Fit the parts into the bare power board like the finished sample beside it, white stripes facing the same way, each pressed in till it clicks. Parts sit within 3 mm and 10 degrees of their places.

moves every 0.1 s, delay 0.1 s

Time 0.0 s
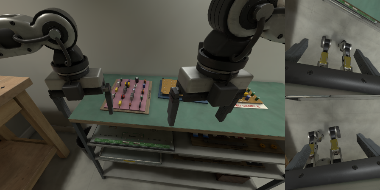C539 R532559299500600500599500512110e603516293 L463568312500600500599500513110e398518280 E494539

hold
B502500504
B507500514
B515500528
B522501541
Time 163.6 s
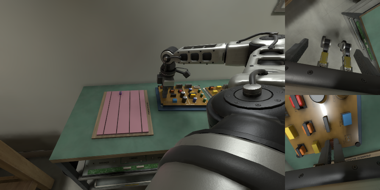C540 R528606375500600500501500400008e583532331 L416567263500600500563500578110e392517195 E450540

R500497500500500500510
R500497500500500500506
hold
hold
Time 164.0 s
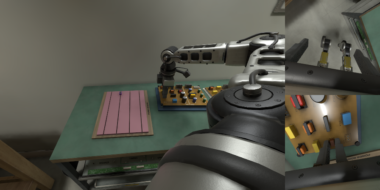C540 R528605375500600500501500400014e583532331 L416567263500600500563500578110e392517195 E450540

R500499500
R500489500
R499480500500499500512
R493481501500495500500
R485487502500489500500
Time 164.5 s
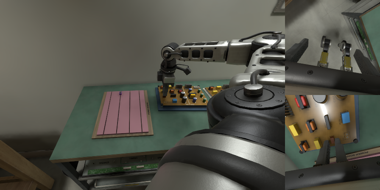C540 R528601375500600500502500400016e583532330 L416567263500600500563500578110e392517195 E450540

R474494505500478500500
R463498507500467500500
R454500508500462500500
R449501509500461500500
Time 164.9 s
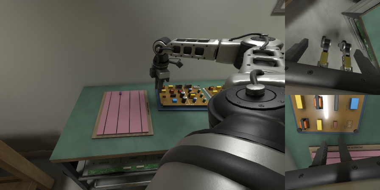C540 R517597377500600500534500406026e576535336 L416567263500600500563500578110e392517195 E450540

R447502510500460500500
R446504510500460500500
R447505509501460500500e452508514
R448505509501461500500
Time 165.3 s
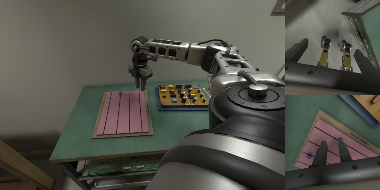C540 R494598381500600499581499441026e557542345 L416567263500600500563500578110e392517195 E450540

R453504509500463500500
R461505507500466500500
R473505505501475501500
R483505503501485501500
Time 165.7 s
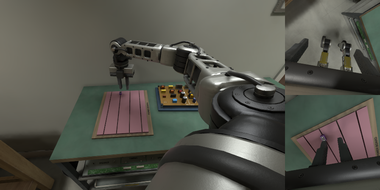C540 R474600384501600499600499493026e536544348 L416567263500600500563500578110e392517195 E450540

R492503502500493500500
hold
hold
hold
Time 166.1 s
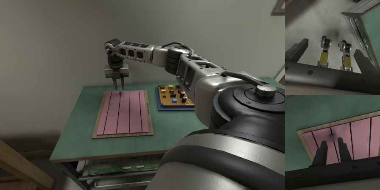C540 R469601385500600500600500508026e531544347 L416567263500600500563500578110e392517195 E450540

hold
R500512499
R500523499
R500522500
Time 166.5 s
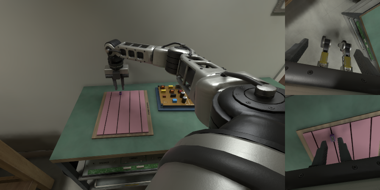C540 R469603385500600500600500508026e531545347 L416567263500600500563500578110e392517195 E450540

R500512501
R501505500
hold
R500500500
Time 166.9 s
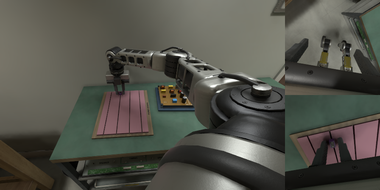C540 R469610385500600500600500508026e530548347 L416567263500600500563500578110e392517195 E450540

R500500500500500500474
hold
hold
hold
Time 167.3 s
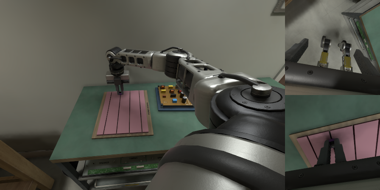C540 R469610385500600500600500508011e530548347 L416567263500600500563500578110e392517195 E450540

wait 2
R500489500
R501477500
R506473498500505500500
R513476495500511500500
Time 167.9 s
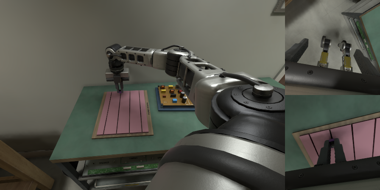C540 R470605385500600500600500508011e531546347 L416567263500600500563500578110e392517195 E450540

R525481492500521500500
R536488488500531500500
R545494485499536500500
R550499483499538500500
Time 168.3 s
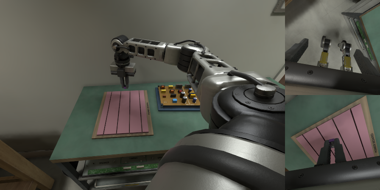C540 R480597381500600501597500477011e544542347 L416567263500600500563500578110e392517195 E450540

R551500482499539500500
R551500483500538500500
R551500483500538500500
R551500483499538500500
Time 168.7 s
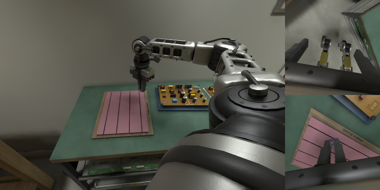C540 R502596374500600501569500428011e566538341 L416567263500600500563500578110e392517195 E450540

R546500484499537500500
R540502486500535500500
R530509490500528500500
R521516493499520500500
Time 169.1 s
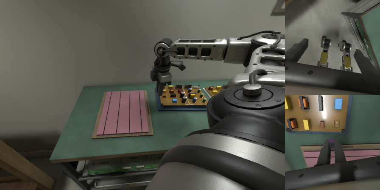C540 R522596367500600500520501402011e584531330 L416567263500600500563500578110e392517195 E450540

R511518496499511500500
R504516499
R502509500
R500503500
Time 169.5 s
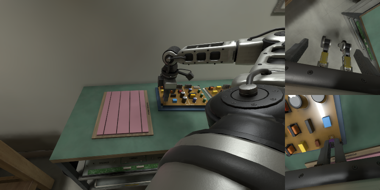C540 R528603365500600500501500400011e587529327 L416567263500600500563500578110e392517195 E450540

hold
R500500500
hold
R500501500
R500503500
R500505500
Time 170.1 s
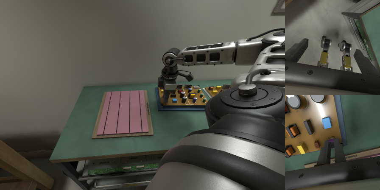C540 R528604365500600500501500400011e586529327 L416567263500600500563500578110e392517195 E450540

R500505500
hold
hold
hold
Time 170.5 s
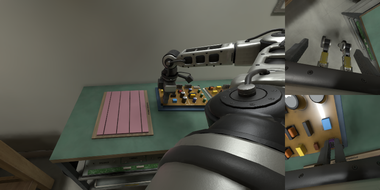C540 R529606365500600500501500400011e586529328 L416567263500600500563500578110e392517195 E450540

R500509500
R500517500
R500518500
R500517500
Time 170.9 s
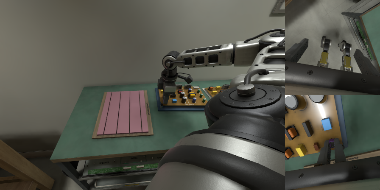C540 R529607367499600501501501400011e586529329 L416567263500600501563499578110e392517196 E450540

R500508500
R500499500e502503499
R500497500e501503499
hold
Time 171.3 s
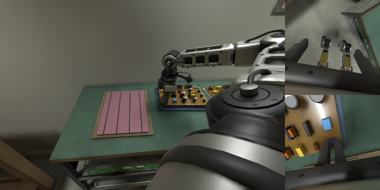C540 R529606365500600499501499400011e586529327 L416567263500600500563500578110e392517195 E450540

R500497500
hold
R500497500500500500510
R500497500500500500506
